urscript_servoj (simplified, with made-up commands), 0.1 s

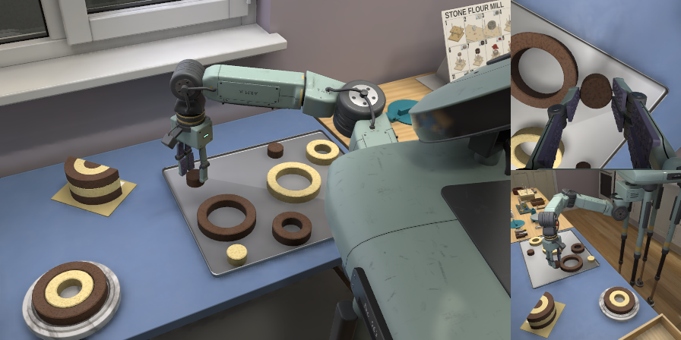R joints 6 109 -90 82 -72 93 -57, 687 336 103, 0 0 -100, 73 68 0, 43. Torso joints 567. Base. Camera -283 361 872, 77 -14 -62, -16 -99 2
servoj([0.1125, 1.8954, -1.5659, 1.4356, -1.2549, 1.6221, -0.9864])
rq_move(163)
set_torso([0.567])
set_base([0.000, 0.000, 0.0000])

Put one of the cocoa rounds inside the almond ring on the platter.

servoj([0.0307, 1.9071, -1.5623, 1.4635, -1.2374, 1.6157, -0.8767])
rq_move(164)
